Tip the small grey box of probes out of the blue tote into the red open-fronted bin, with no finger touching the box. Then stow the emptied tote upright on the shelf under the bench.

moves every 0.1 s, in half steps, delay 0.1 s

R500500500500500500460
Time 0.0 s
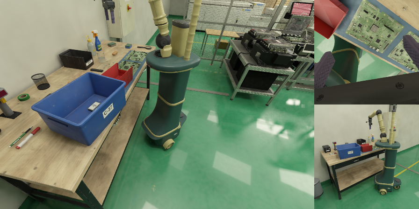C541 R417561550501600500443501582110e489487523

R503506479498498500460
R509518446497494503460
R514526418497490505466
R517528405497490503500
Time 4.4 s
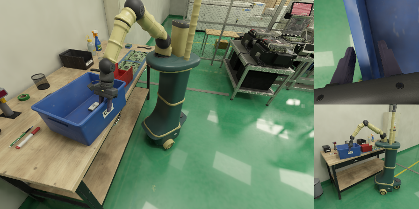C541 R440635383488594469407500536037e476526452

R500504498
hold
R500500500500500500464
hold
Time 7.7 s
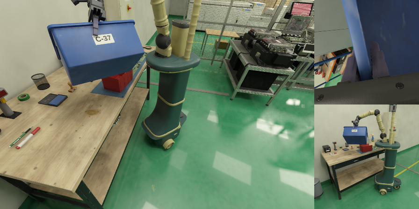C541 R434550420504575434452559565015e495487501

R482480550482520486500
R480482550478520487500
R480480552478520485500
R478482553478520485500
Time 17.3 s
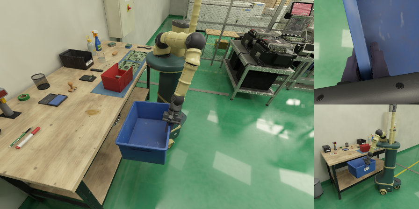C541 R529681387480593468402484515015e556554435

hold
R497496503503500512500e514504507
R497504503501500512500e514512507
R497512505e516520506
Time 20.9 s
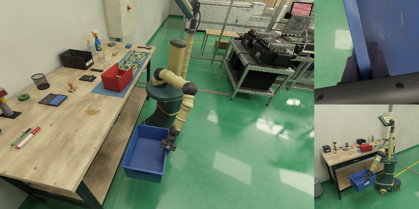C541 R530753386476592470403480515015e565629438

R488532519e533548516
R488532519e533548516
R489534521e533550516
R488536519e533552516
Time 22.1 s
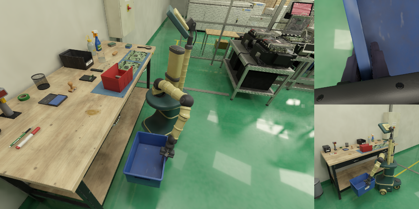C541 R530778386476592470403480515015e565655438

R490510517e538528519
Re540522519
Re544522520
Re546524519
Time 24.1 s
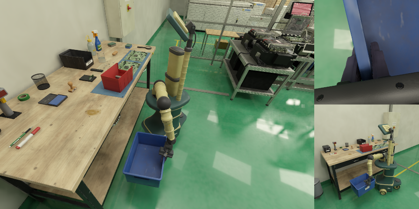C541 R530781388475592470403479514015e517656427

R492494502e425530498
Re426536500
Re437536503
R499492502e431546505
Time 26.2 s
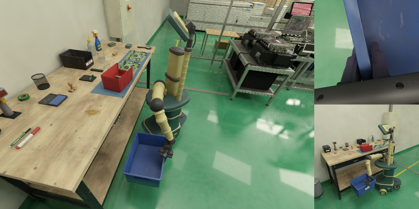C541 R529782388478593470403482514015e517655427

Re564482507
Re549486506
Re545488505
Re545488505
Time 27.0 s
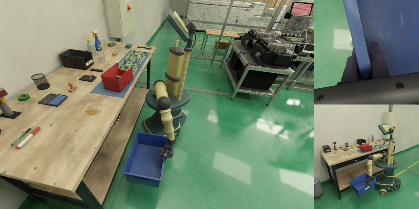C541 R529781388476592470403480514015e523654428

Re515496502
Re517496502
Re517496502
Re515496502
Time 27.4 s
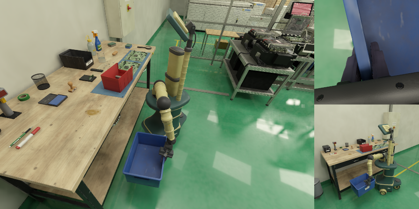C541 R529781388477593470403480515015e523653428

Re515496502
Re515494502
Re515494502
Re517496502
Re517496502
Re515496502
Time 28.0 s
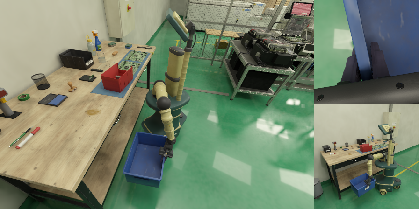C541 R529781388477593470403480515015e523653428

Re513496503
Re517496502
Re515494502
Re513496503
Re513496503
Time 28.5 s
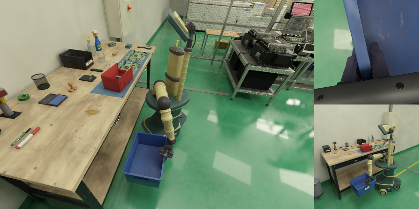C541 R529781388477593470403480514015e523653428

Re513496503
Re513496503
Re515496502
Re515496502
Re515496502
Re515494502
Re515494502
R497492503e515494502
R490490502e513492503
R480488503505502511500e511490503
R472486503507504511500e516488504
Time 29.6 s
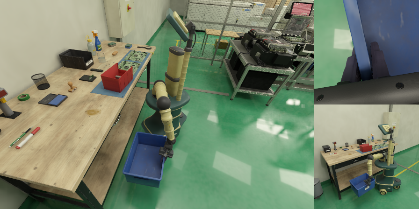C541 R529781388477593470403480514015e523653428

R472484503505504511500e524482506
R476482502505504511500e533482508
R476482504e537482509
R480482501505502511500e539486509
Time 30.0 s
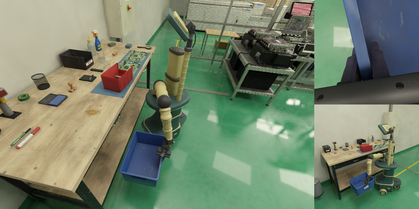C541 R523779388477594474403481517015e524650428

R482480501505502511500e539486509
R484482504507502513500e537490507
R486482503505502511500e528492505
R490482500504500509500e520492505
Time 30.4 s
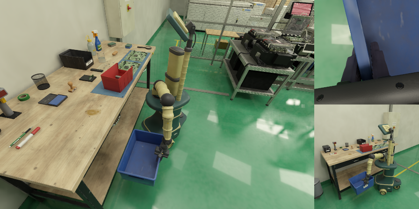C541 R520777387476594477404480518015e530648430

R490480500507500511500e512492505
R492480500507502513500e507492504
R495478497507502511500e509492504
R499478494506500509500e512492505
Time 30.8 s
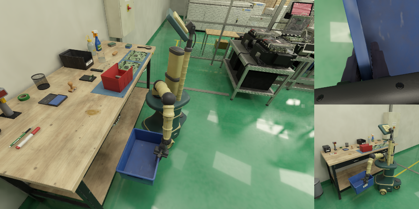C541 R518774387476595480404479519015e531646431

R499478494506498509500e514492505
R502476491506498509500e520494505
R505474488508498508500e524494506
R507474488e530498505
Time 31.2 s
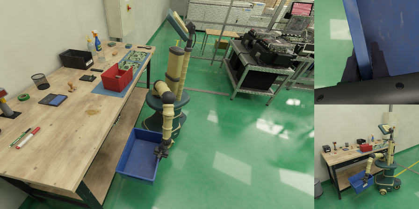C541 R519771384477596483404480518015e530644431

R509474485506498509500e536498505
R513474484507496511500e539500507
R513476484509496510500e539502507
R513476484506496509500e543502508
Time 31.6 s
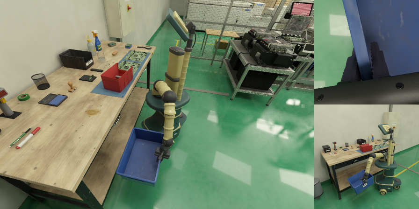C541 R521767381478597486403480516015e534644432

R513476484506496509500e543504508
R513476484505496511500e545506507
R513478486505494511500e543506506
R509480487e538508505
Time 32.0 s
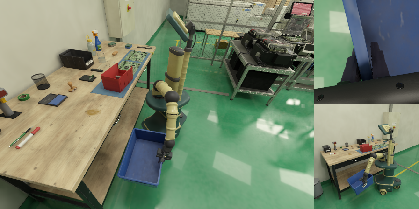C541 R524764377479597488403481514015e537644433

R506482490506498509500e534508506
R503484495e532508504
R501488498e528506505
Re524506504
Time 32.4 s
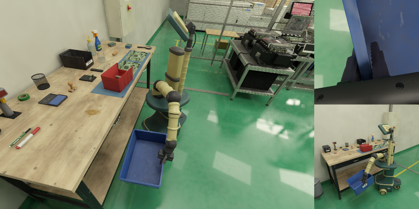C541 R526761374480597489402482511015e540644433

Re521506503
R495490505507500511500e522504505
Re519506503
hold
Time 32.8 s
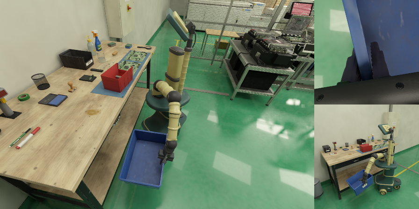C541 R527761374480597489402481511015e540644433

hold
R497492503
Re511504501
Re528506505
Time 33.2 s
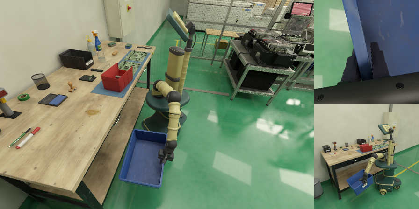C541 R527761374480597489402481511015e540644433

Re548510509
R501492504e558516510
Re563520511
R499494504e563522513
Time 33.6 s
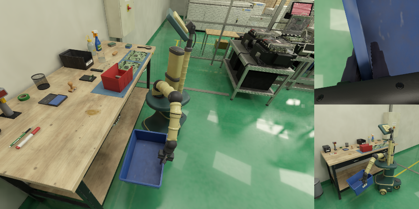C541 R527761374480597489402482511015e543645434

Re561524514
Re561528514
Re563532513
R499492504505498513500e565536514
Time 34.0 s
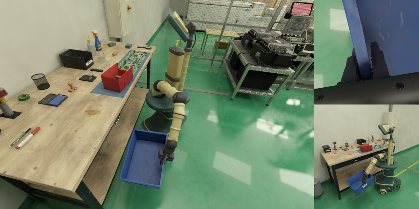C541 R527761374480597489402481512015e554649436

Re564538515
R497494505e564546515
Re564550517
Re562556517
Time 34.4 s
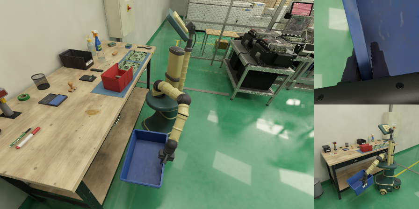C541 R527761374480597489402481511015e563655438

Re558560518
R495494505e567576520
R499494504504500507500e579598526
Re562582526
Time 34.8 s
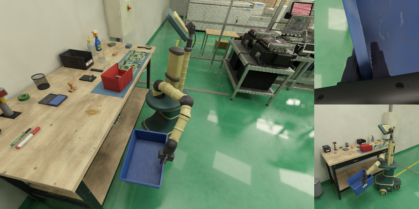C541 R527762375481598490402482511015e571665441

Re537552517
Re521532509
Re512518505
Re507512502
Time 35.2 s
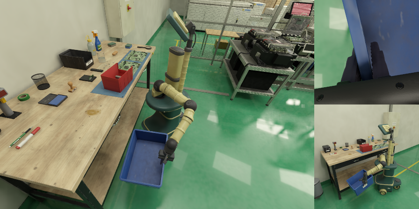C541 R527761374480597489402481511015e575670442

Re507512502
Re507510502
Re510510506
R491496506e507514502
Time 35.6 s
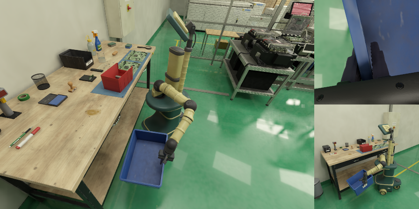C541 R527761374480597489402481511015e575670442

R471512516e502518500
R447530526502500510500e494522493
R430540534500500510500e489528488
R423542538501502512500e484532485
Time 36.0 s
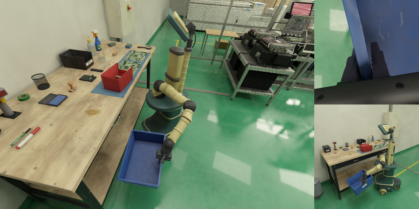C541 R521766376480597486402481511015e573670441

R418540541499502513500
R414538542497502513500e475532482
R414532542497502511500e475546482
R412530543499500513500e473554482
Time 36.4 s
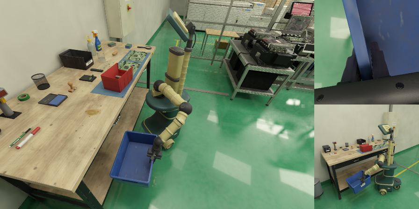C541 R503776384479596479403482513015e564672436

R408524546498502515500
R406518546498502515500
R406514546501502512500e464556486
R404512543503502512500e453556485
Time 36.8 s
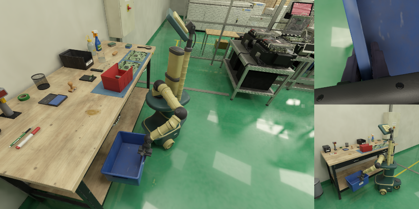C541 R482784392479593470403482514015e553684430

R401508539501504514500e445548485
R402502537502504516500e441546488
R402500535503502514500e431540488
R404500535503502514500e430536491
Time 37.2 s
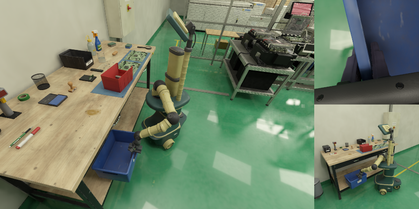C541 R460787400478593469403482515015e537692426

R404500535e426534494
R401500533e423532497
R401500533e418532500
R405500532e425532504
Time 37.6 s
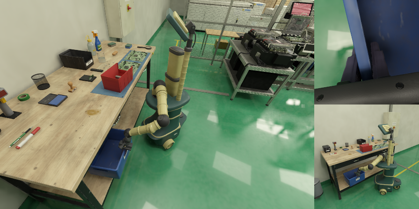C541 R439790407479593469403483515015e518697425

R415500530e434532508
R430504524e445532510
R452516516e463534509
R475524508e482536509
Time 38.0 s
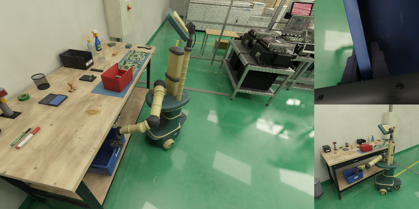C541 R423792412478593469403482515015e506700427

R493524504e496534507
R500518500e497528505
R504510501e494520501
Re490514502
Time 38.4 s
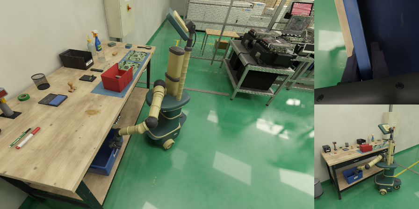C541 R419797413474592471404478515015e504705428

Re491512504
Re491512504
Re491512504
Re491512504
R504512499496500493535e491512504
hold
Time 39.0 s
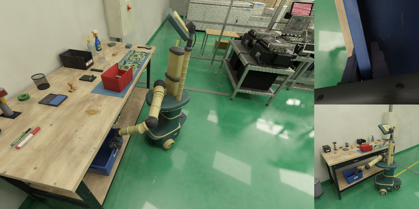C541 R419797413475592470404479516015e504705428

hold
R502502500
R505494503499500502517
R513470509500500510500
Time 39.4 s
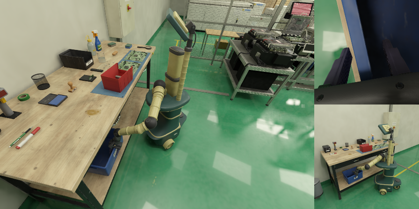C541 R420798414476592469403481516067e503707429

R520444516502500518515
R530428519504500524500
R540424521507500527516e603482493
R563436511507500529500e629496505
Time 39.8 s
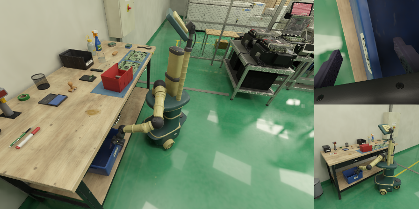C541 R425786417464588471407467515093e515702426

R582454500505500528511
R596470495502500516500
R599480492
R592486489
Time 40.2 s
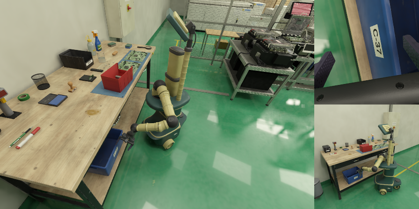C541 R446776416450582473413452514110e549699431

R576490491502500500500
R542494496
R514498499
hold
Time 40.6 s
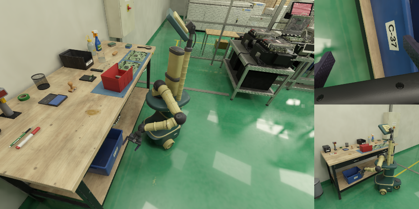C541 R456774415450582473413452514110e558695433

hold
hold
hold
hold
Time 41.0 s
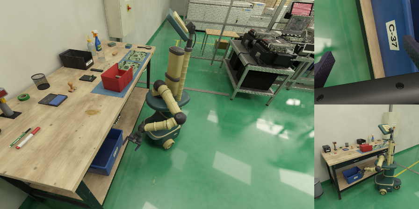C541 R456774415450582473413452514110e558695433

hold
hold
hold
hold
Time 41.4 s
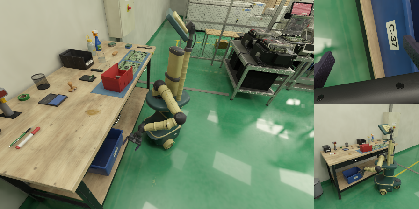C541 R456774415450583473413452514110e558695433

done
